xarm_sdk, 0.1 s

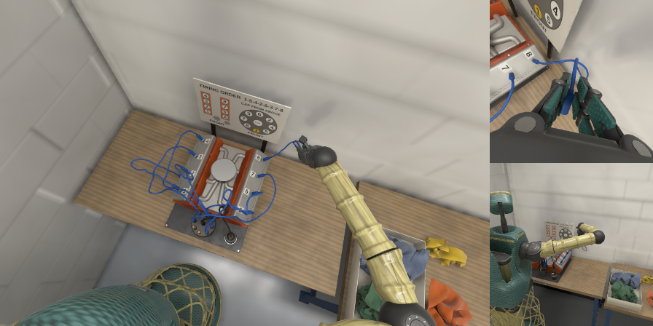R 856 -407 386, 51 16 -84, 53 -83 17, 15. Base. Camera 326 -241 1303, 40 6 -91, 28 -96 6
arm.set_servo_cartesian([856.3, -407.5, 386.0, 168.6, -30.7, 38.6])
arm.set_gripper_position(116)
base.move(0.0, 0.0, 0.0)

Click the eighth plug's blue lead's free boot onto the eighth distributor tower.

arm.set_servo_cartesian([865.5, -387.2, 425.4, 167.4, -37.0, 37.7])
arm.set_gripper_position(2)
base.move(0.1, 0.0, 0.0)
